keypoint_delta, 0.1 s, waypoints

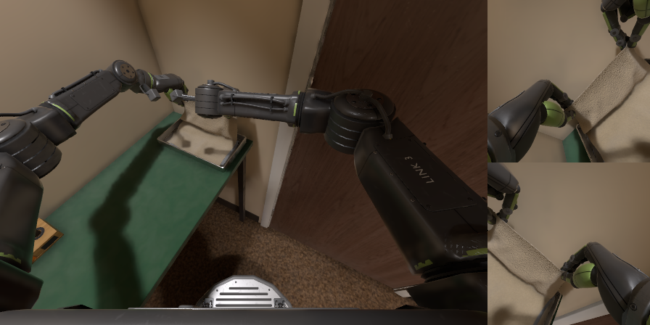R -48 417 532, 7 95 29, 25 -30 92, 0, tips 16 40 125, 24 51 126, 8 48 126, -10 43 56, -22 42 51. L -221 430 615, 14 96 25, -65 28 -71, 0, tips 15 -41 124, 25 -50 126, 6 -52 125, -10 -43 56, -22 -42 51. Base. Head 0 52. Camera 553, 0 79 61, 100 0 0

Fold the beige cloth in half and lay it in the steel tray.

R502506505500500502500500502t500515495i498495498m498494497r500500500l501499501 L504506505500500502500500502t501489495i497507497m499506497r500500500l500500500 B500500500 E495497
